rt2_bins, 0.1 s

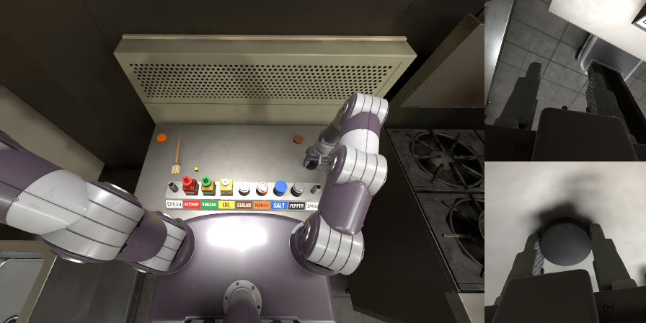R 457 -340 873, 0 0 -100, -10 -100 0, 49. L 169 455 1073, 0 -1 -100, 26 -97 1, 49. Base. Head 0 60. Camera 8 1 1686, 50 0 -87, 0 -100 0

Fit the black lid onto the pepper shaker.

0 128 129 131 128 128 128 148 128 128 128 128 128 128 121 128 128 128 128 128
